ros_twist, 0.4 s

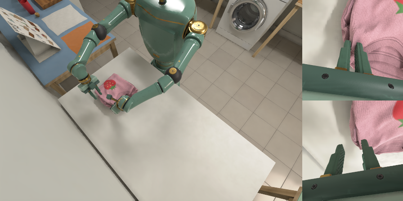R 697 -80 125, 10 38 -92, -99 3 -10, 33. L 677 32 79, 6 -62 -78, -100 -2 -7, 10. Base. Camera 829 454 948, -33 -26 -91, -58 81 -2

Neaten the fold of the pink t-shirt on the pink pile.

right_twist: {linear: {x: 0.000, y: 0.000, z: 0.000}, angular: {x: 0.00, y: 0.00, z: 0.00}}
right_gripper: {position: 0.033}
left_twist: {linear: {x: 0.004, y: 0.001, z: 0.001}, angular: {x: 0.00, y: 0.00, z: 0.00}}
left_gripper: {position: 0.005}
cmd_vel: {linear: {x: 0.000, y: 0.000}, angular: {z: 0.000}}
